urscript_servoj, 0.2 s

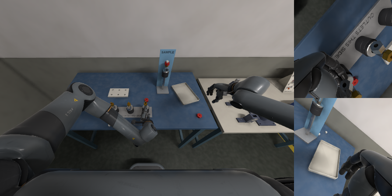R joints -19 94 -2 124 55 -42 47, 500 -401 223, 0 1 -100, 100 0 0, 43, tips 16 17 123, 26 77 124, 6 76 124, -13 40 67. L joints 71 24 -123 105 7 -85 -55, 494 13 91, 100 -8 0, -1 -21 98, 19, tips 17 -30 123, 25 -67 124, 6 -64 124, -13 -41 59. Torso joints 798. Base. Head 0 52. Camera 125 0 696, 62 0 -79, 0 -100 0
servoj([-0.3323, 1.6334, -0.0267, 2.1713, 0.9610, -0.7272, 0.8130]) # right
rq_move(142) # right
set_thumb([0.016, 0.017, 0.123]) # right
set_index([0.026, 0.077, 0.124]) # right
set_middle([0.006, 0.076, 0.124]) # right
set_ring([-0.013, 0.040, 0.067]) # right
servoj([1.2413, 0.4170, -2.1522, 1.8388, 0.1233, -1.4833, -0.9553]) # left
rq_move(205) # left
set_thumb([0.017, -0.030, 0.123]) # left
set_index([0.025, -0.067, 0.124]) # left
set_middle([0.006, -0.064, 0.124]) # left
set_ring([-0.013, -0.041, 0.059]) # left
set_torso([0.798])
set_base([0.000, 0.000, 0.0000])
set_head([-0.0004, 0.9065])

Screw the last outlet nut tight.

servoj([-0.3266, 1.6337, -0.0322, 2.1694, 0.9624, -0.7268, 0.8121]) # right
rq_move(141) # right
set_thumb([0.017, 0.017, 0.124]) # right
set_ring([-0.013, 0.040, 0.066]) # right
servoj([1.2361, 0.4047, -2.1400, 1.8259, 0.1406, -1.4939, -0.9568]) # left
rq_move(244) # left
set_thumb([0.018, -0.045, 0.118]) # left
set_index([0.024, -0.059, 0.122]) # left
set_middle([0.006, -0.058, 0.122]) # left
set_ring([-0.013, -0.042, 0.057]) # left
